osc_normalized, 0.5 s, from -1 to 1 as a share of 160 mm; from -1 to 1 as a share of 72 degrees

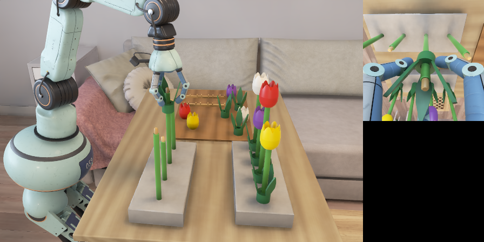R 411 -218 273, 4 -5 -100, 55 83 -2, 41, tips 0 -27 146, 26 14 146, -25 15 145. Base. Camera 532 -1145 665, -8 89 -45, 100 8 -1

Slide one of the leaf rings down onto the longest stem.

[-0.003, 0.008, -0.263, 0.257, -0.120, 0.012, 0.10, 0.000, -0.079, 0.009, 0.061, 0.040, 0.009, -0.065, 0.038, 0.005, 0.000, 0.000, 0.000]
